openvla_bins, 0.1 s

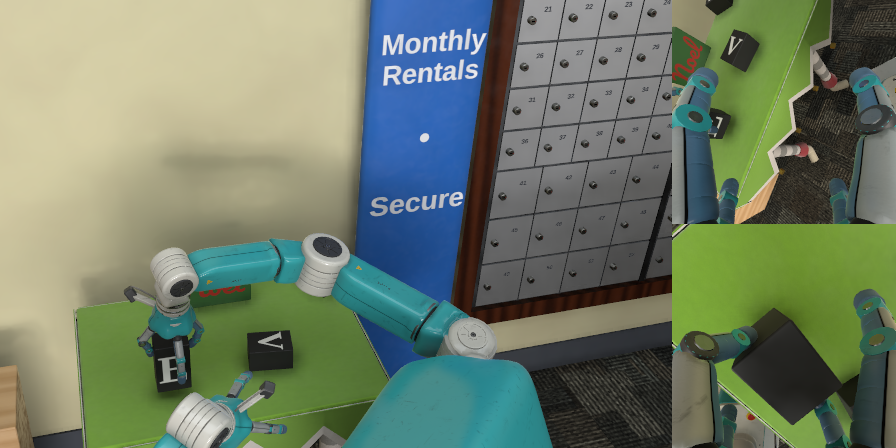R -314 234 1599, -16 69 70, 91 -17 38, 62, tips 0 -38 123, 75 0 122, 0 38 123, -75 0 122. L -159 320 1367, 14 20 97, 97 15 -17, 126, tips 0 73 123, 73 0 123, 0 -73 123, -73 0 123. Camera 1769, 4 -85 -53

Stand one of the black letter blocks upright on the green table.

128 131 130 128 128 128 97 128 128 128 128 128 128 128 128 128 128 128 128 128 128 128 128 128 128 255 128 128 128 128 128 128 128 128 128 128 128 128
